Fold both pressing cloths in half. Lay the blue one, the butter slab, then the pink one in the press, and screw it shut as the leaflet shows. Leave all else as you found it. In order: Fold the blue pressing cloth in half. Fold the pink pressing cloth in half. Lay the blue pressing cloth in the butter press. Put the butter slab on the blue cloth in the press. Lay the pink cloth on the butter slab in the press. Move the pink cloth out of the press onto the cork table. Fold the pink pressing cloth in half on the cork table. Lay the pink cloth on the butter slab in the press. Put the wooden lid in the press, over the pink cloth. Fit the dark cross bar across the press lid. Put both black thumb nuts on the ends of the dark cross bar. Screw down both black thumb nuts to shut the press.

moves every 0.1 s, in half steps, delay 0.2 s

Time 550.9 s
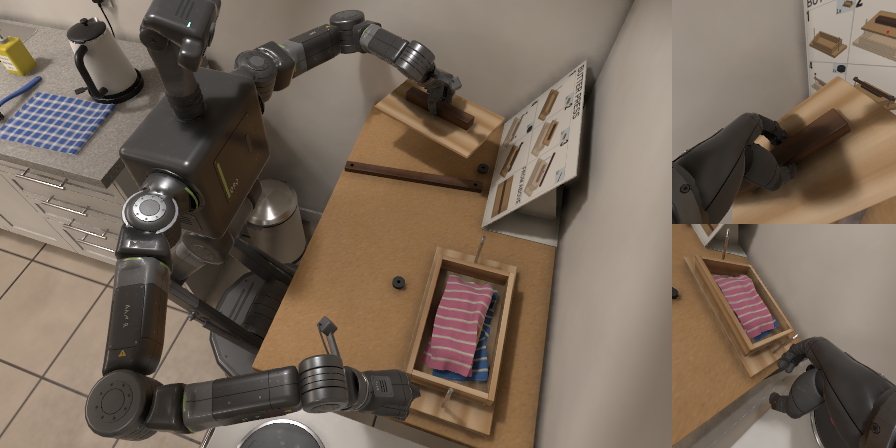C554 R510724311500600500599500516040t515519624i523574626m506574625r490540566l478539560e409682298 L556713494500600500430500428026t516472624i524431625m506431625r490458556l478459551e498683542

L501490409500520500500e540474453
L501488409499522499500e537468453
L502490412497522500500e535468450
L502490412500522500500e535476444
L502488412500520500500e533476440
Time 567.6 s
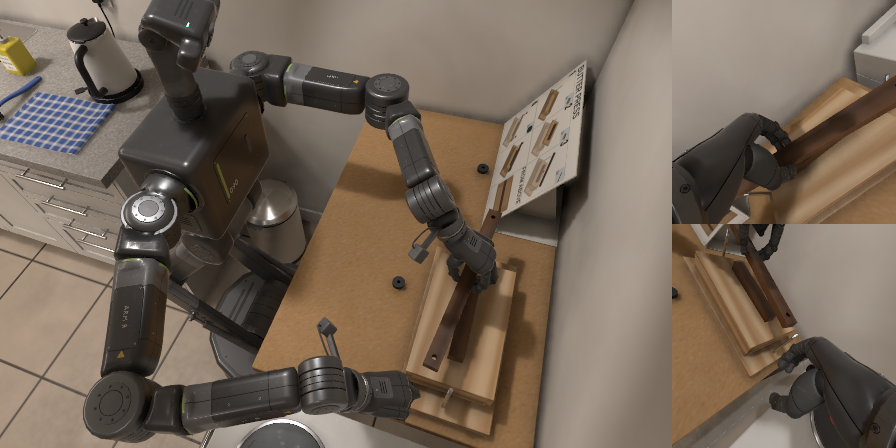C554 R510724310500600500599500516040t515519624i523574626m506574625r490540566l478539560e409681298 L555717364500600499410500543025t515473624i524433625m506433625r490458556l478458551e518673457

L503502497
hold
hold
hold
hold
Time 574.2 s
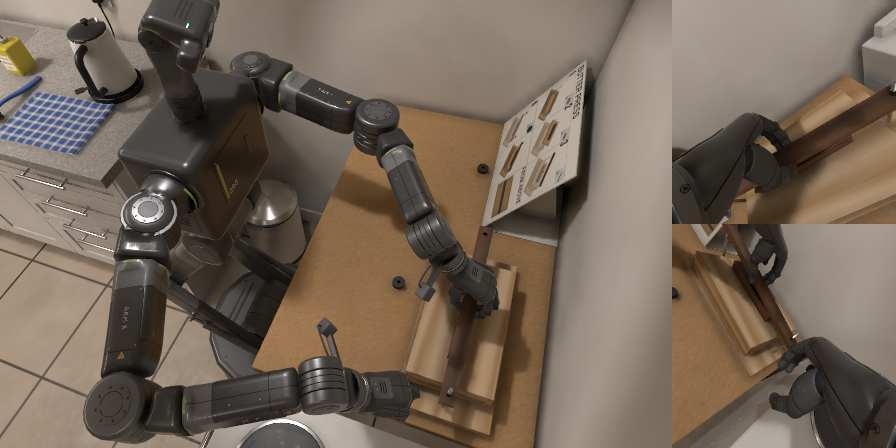C554 R510724310500600500599500516040t515519624i523574626m506574625r490540566l478539560e409681298 L556727356500600499407500536025t516473624i523433625m506433625r490457556l478458551e511679443

L503500511
L506500511
L507500510
L504500507
L503500506
L499500507
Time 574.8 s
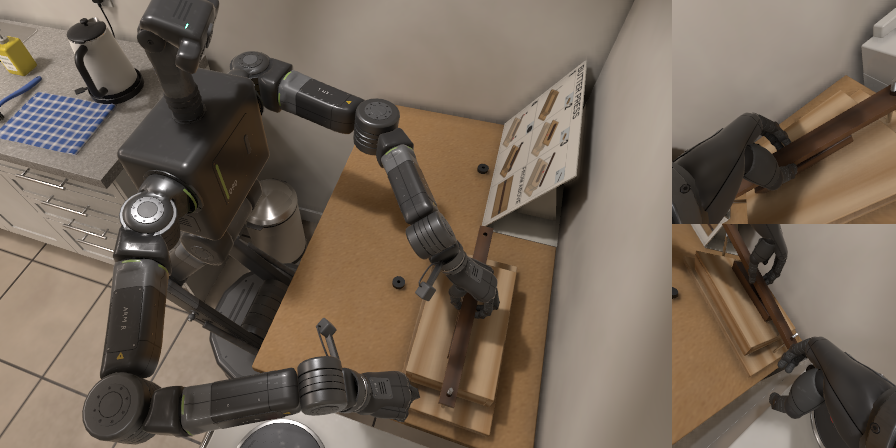C554 R510724310500600500599500516040t515519624i523574626m506574625r490540566l478539560e409681298 L556727356500600499407500536025t516473624i524433625m507433625r490457556l478458551e512679444

L497500509t498480494m500508497
L497500511
L497500514
L500500514
L504500515
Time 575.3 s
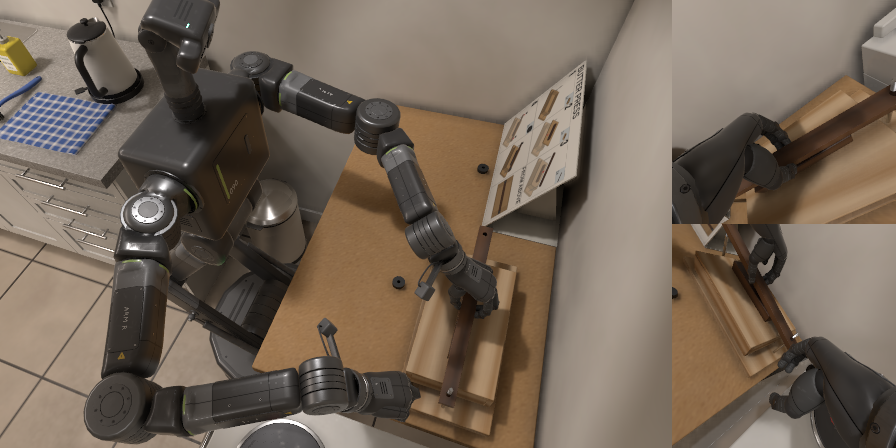C554 R510724310500600500599500516040t515519624i523574626m506574625r490540566l478539560e409681298 L556727356500600499407501536025t516472624i524433625m507433625r490457556l478458551e512679444

L507500513501500501500
L509502511
L509500508t497482494m499509497
L507500507
L506500508
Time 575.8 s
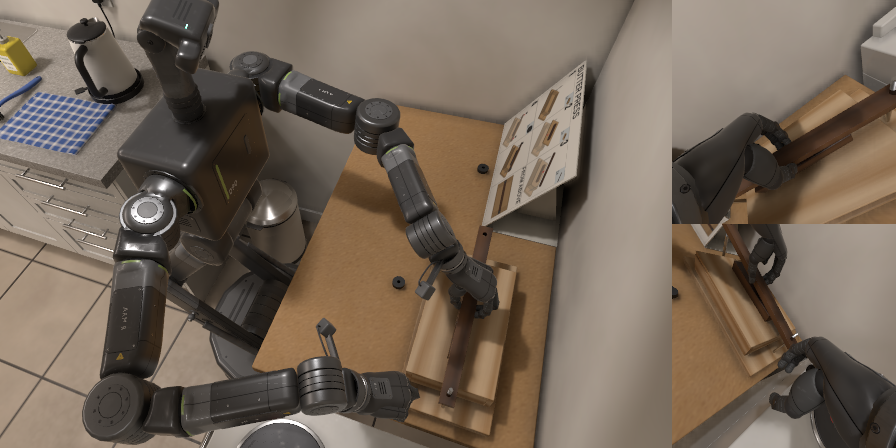C554 R510724310500600500599500516040t515519624i523574626m506574625r490540566l478539560e409681298 L556727357500600499407500536025t516472624i524433625m507433625r490457556l478458551e512679444

L502500510
hold
hold
hold
L503502511
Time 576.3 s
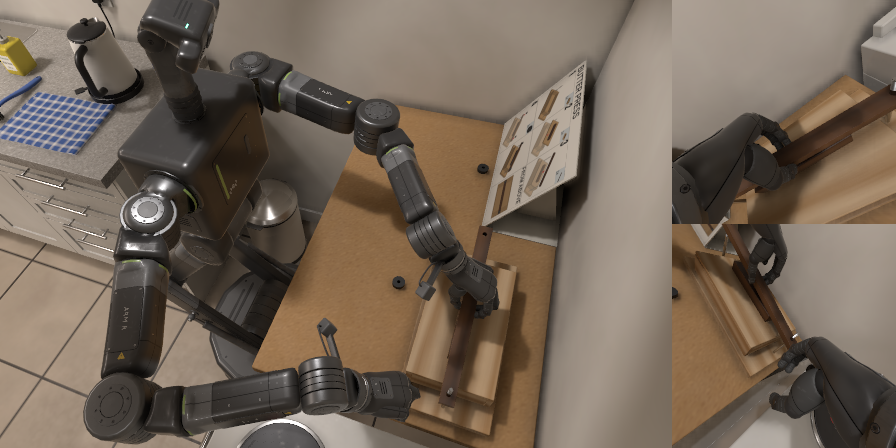C554 R510724310500600500599500516040t515519624i523574626m506574625r490540566l478539560e409681298 L556727356500600499407500536025t516473624i524433625m507433625r490457556l478458551e512679444

L503506511
L502510510
L502512510
L499496504500500500500
hold
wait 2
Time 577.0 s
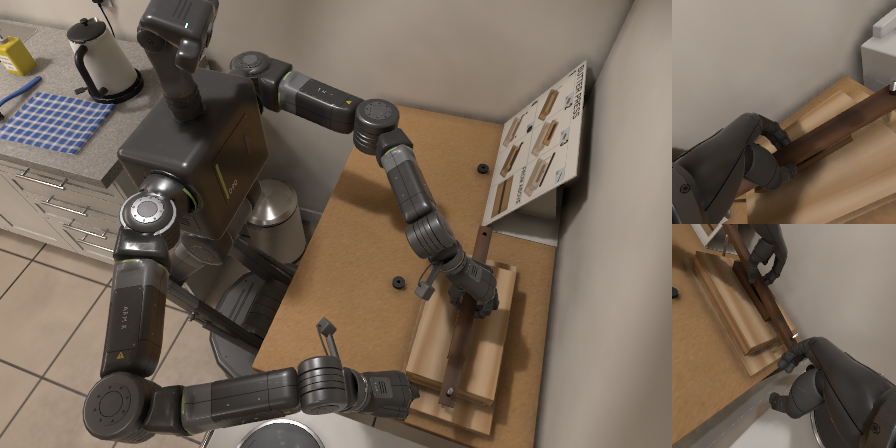C554 R510724310500600500599500516040t515519624i523574626m506574625r490540566l478539560e409681298 L556727356500600498407501536025t516473624i524433625m507433625r490457556l478458551e512679444

L500498506
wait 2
L502498507
L503500508
L507500507
L507500504
L503498503
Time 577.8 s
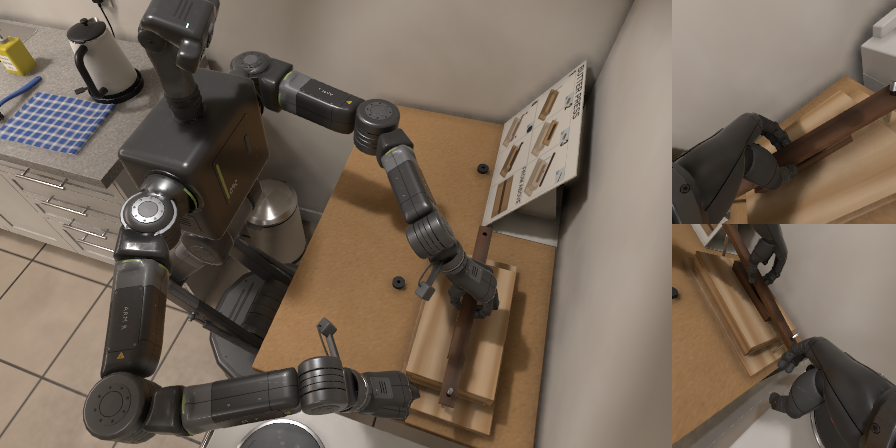C554 R510724310500600500599500516040t515519624i523574626m506574625r490540566l478539560e409681298 L556727356500600498407500536025t515473624i523433625m507433625r490457556l478458551e512679444

L497500503
L496500504
L493500507
L493498510
L496500513
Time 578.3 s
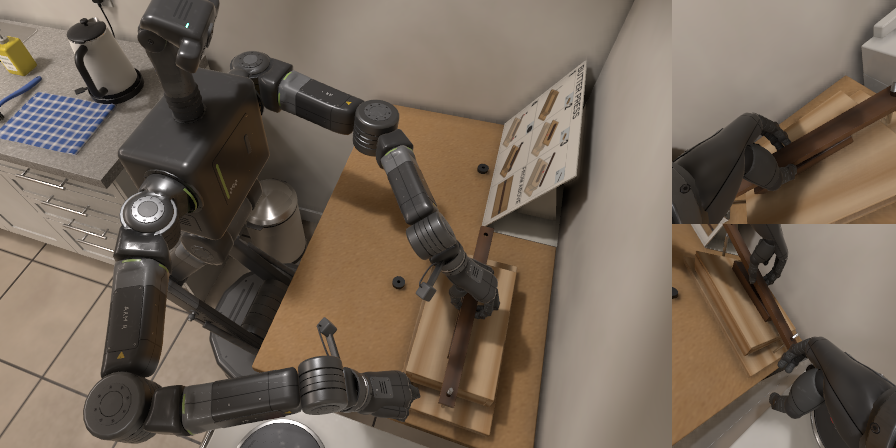C554 R510724310500600500599500516040t515519624i523574626m506574625r490540566l478539560e409681298 L556728356500600499407500536025t515473624i523434625m507434625r490457556l478458551e511679443

L500500514
L503500514
L506500511
L509500508
L509500506
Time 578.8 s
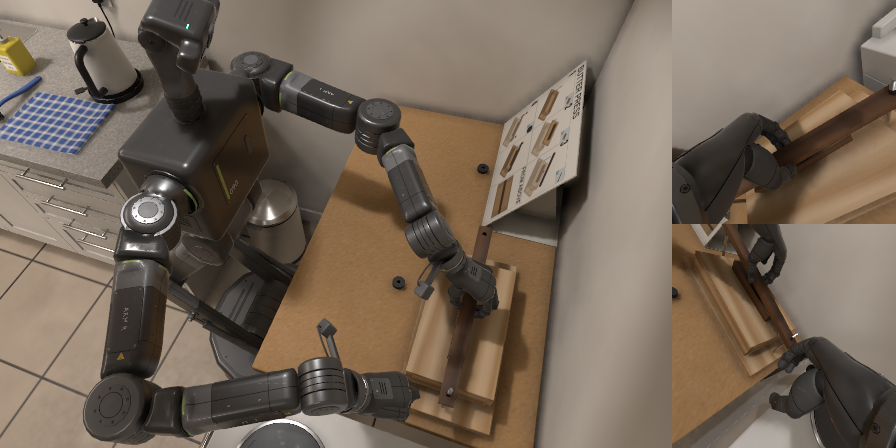C554 R510724310500600500599500516040t515519624i523574626m506574625r490540566l478539560e409681298 L555727357500600498407501537025t516473624i524433625m507433625r490457556l478458551e512679445

L507500504500500500500
L503500506
L499500507
Lt497480494i499511497m499507498
L500500508
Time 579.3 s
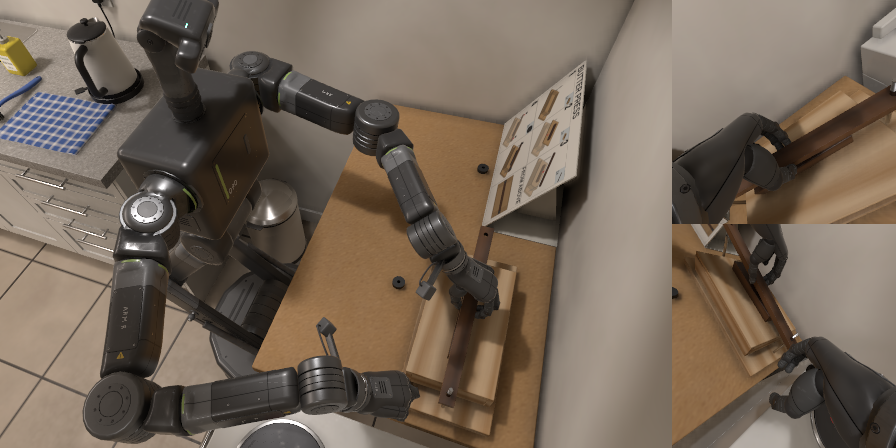C554 R510724310500600500599500516040t515519624i523574626m506574625r490540566l478539560e409681298 L556728356500600498407500537025t515473624i524433625m507434625r490457556l478458551e512680444

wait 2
L500502508
L500506508
L500510508
L500512508
L500496506
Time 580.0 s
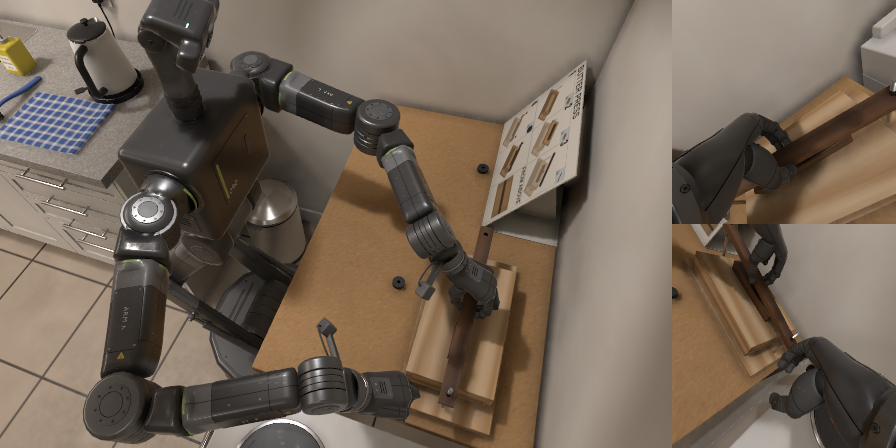C554 R510724310500600500599500516040t515519624i523574626m506574625r490540566l478539560e409681298 L556728356500600498407501537025t515473624i524433625m506433625r490457556l478458551e512680444

hold
hold
hold
hold
hold
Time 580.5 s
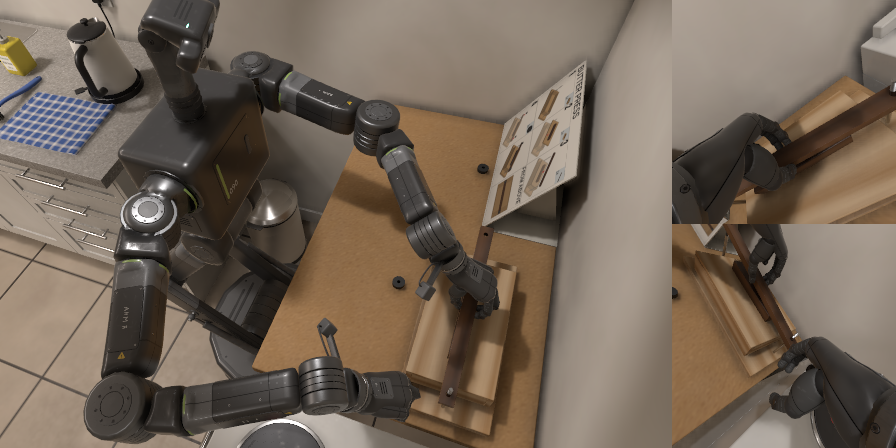C554 R510724310500600500599500516040t515519624i523574626m506574625r490540566l478539560e409681298 L556727356500600498407500536025t515473624i524433625m506433625r490457556l478458551e512680444

L502498510
L502500513
L503500511
L507500510
L507500507
L503500506
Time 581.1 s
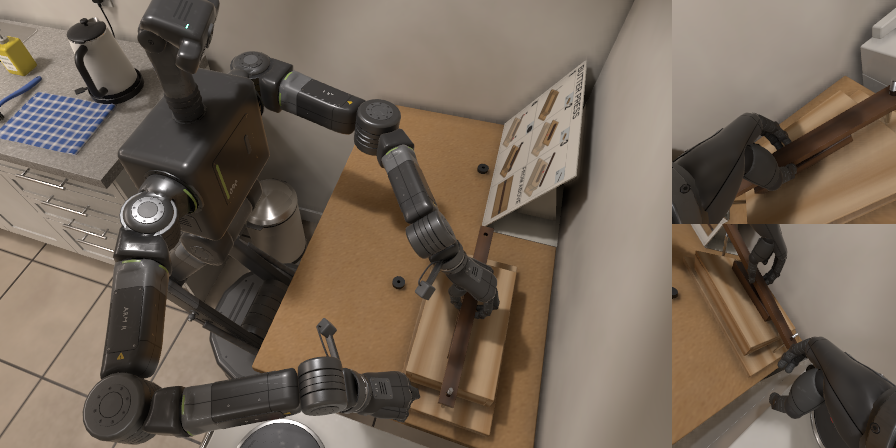C554 R510724310500600500599500516040t515519624i523574626m506574625r490540566l478539560e409681298 L556728356500600498407501537025t515473624i524433625m506433625r490457556l478458551e512680444

L500500506
L496500507
L494500509
L495500514
L496500516t498482495
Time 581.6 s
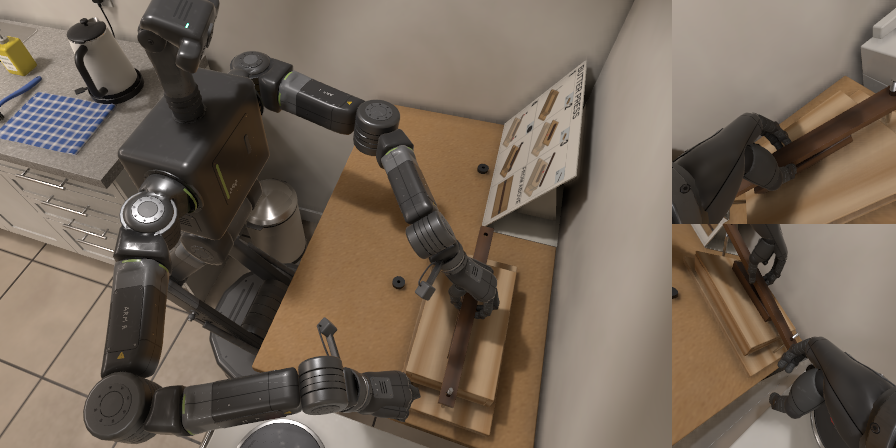C554 R510724310500600500599500516040t515519624i523574626m506574625r490540566l478539560e409681298 L556728356500600498407501536025t515473624i524433625m506433625r490457556l478458551e512680444

L503500517
L507500515
L509500514
L510502510
L510500507
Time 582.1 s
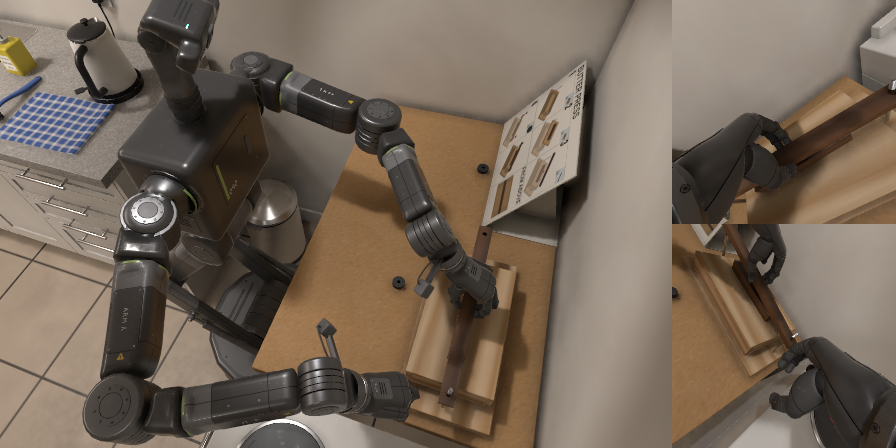C554 R510724310500600500599500516040t515519624i523574626m506574625r490540566l478539560e409681298 L555727357500600498407501537025t516472624i524432626m506432625r490457556l478458551e513680446

L509500506
L503500508
hold
L500500511
hold
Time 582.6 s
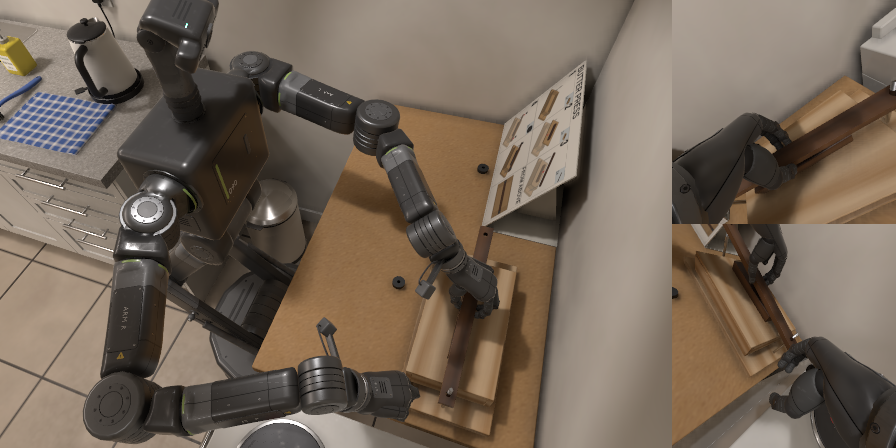C554 R510724310500600500599500516040t515519624i523574626m506574625r490540566l478539560e409681298 L556727357500600498407500537025t516473624i524433625m506433625r490457556l478458551e512680444

L502500510
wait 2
L502502510
L502504510
L502508510
L502514510
L499496504500500500500
hold
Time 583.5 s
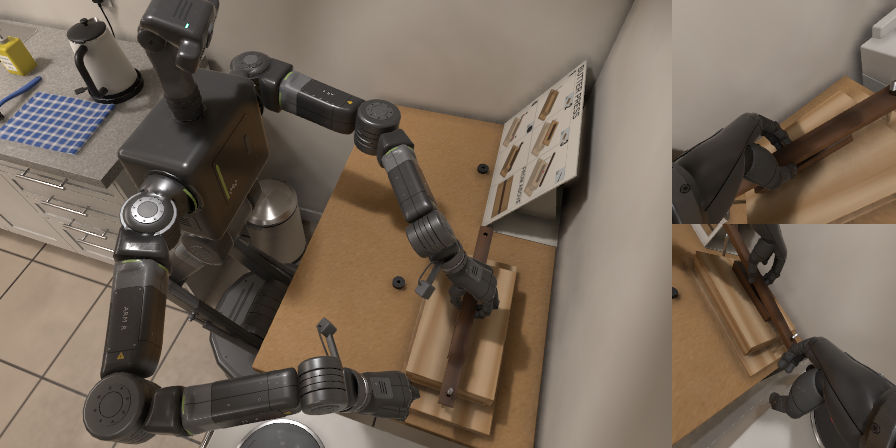C554 R510724310500600500599500516040t515519624i523574626m506574625r490540566l478539560e409681298 L556728357500600498407501537025t515473624i524433625m506433625r490457556l478458551e512680445

hold
hold
hold
hold
hold
L502498507
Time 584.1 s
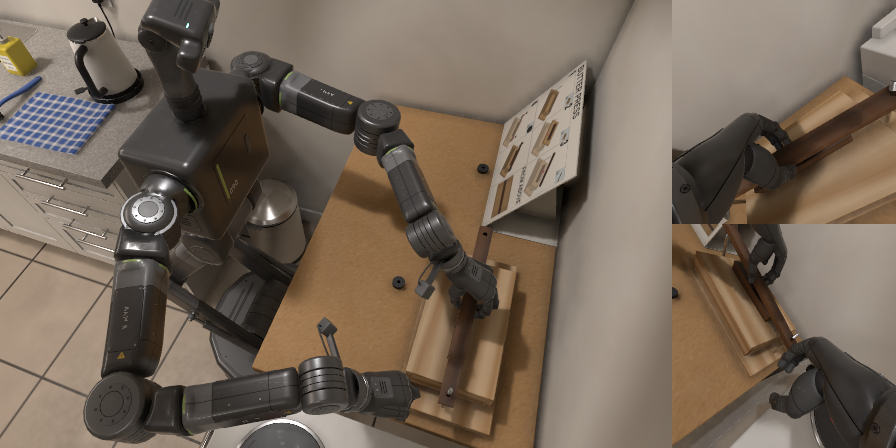C554 R510724310500600500599500516040t515519624i523574626m506574625r490540566l478539560e409681298 L556727356500600498407501537025t515473624i524433625m506433625r490457556l478458551e512680444

hold
L506500506
L509500506
L506500503
L501500501
L496498501
L493498504
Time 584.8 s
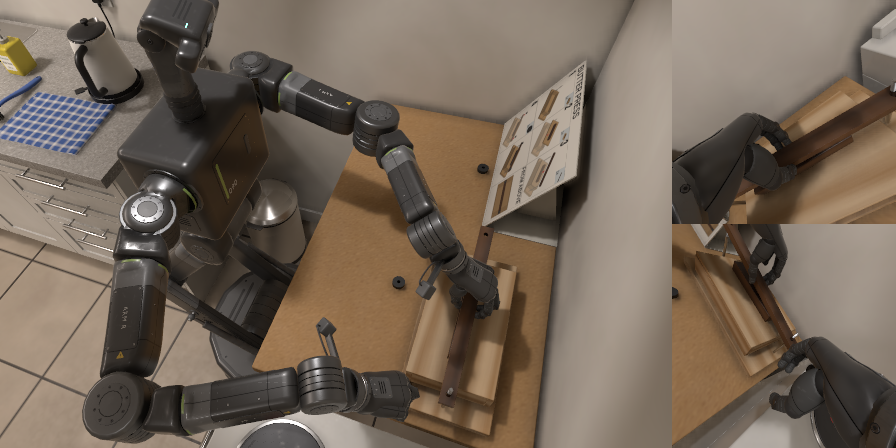C554 R510724310500600500599500516040t515519624i523574626m506574625r490540566l478539560e409681298 L556728356500600498407501537025t514474624i524434625m506434625r490457556l478458551e512680444

L493500507t500480494
L493500513
L497498514
L502498516t499482494i498513496
L507500513
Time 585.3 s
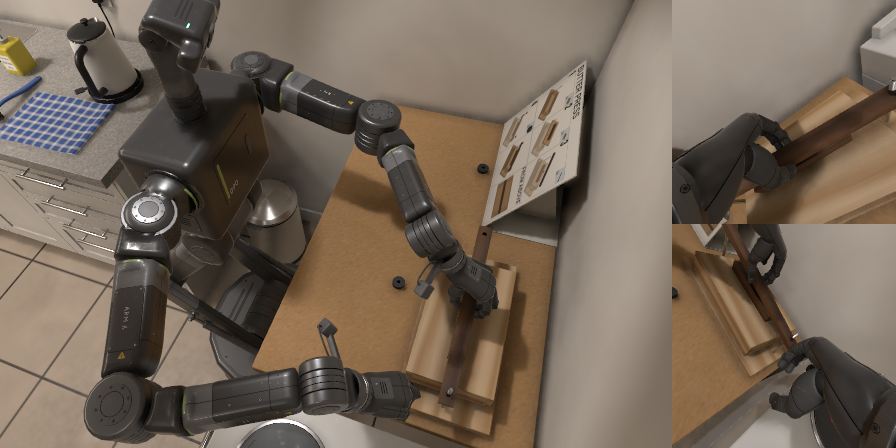C554 R510724310500600500599500516040t515519624i523574626m506574625r490540566l478539560e409681298 L555728357500600497407501537025t515472624i524432626m506432625r490457556l478458551e512680445

L510500510
L510498507
L509500503
L504500504
L499500507
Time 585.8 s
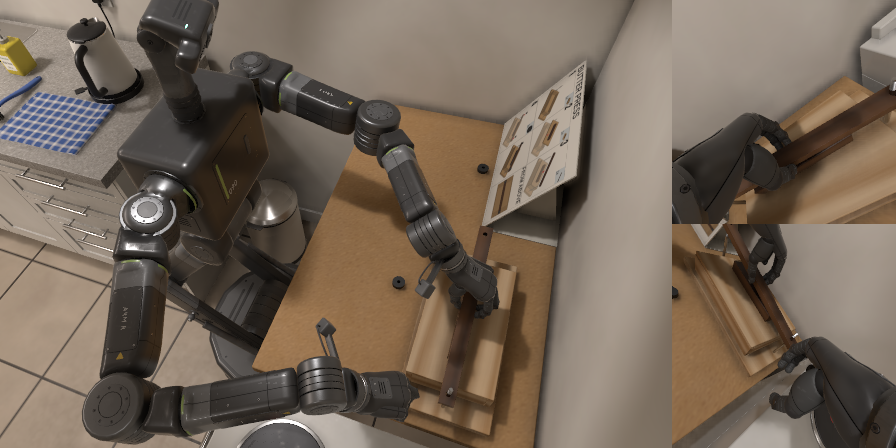C554 R509724310500600500599500516040t515519624i523574626m506574625r490540566l478539560e409681298 L556728357500600498407501537025t515473624i524433625m506433625r490457556l478458551e512681445

hold
hold
L500498508
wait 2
L500500508
L500504508
L500508508
L500512508
